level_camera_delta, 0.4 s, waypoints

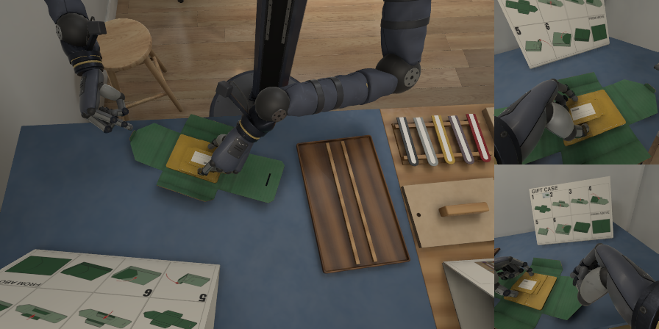R -268 604 330, 63 69 -35, -37 -13 -92, 0, tips 21 44 80, 17 47 124, 6 43 74, -10 40 66, -23 39 60. L -92 675 278, -54 82 19, 32 0 95, 36, tips 15 -12 124, 15 -80 125, 6 -44 64, -10 -42 58, -22 -41 53. Base. Camera 1501, 1 93 36, 100 -1 0

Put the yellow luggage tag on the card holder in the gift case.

R500500500t500500500i500501501m500500500r500500500l500500500 L500500500500500500506t500503500i500495500m500501510r500502504l500500504 B500500500
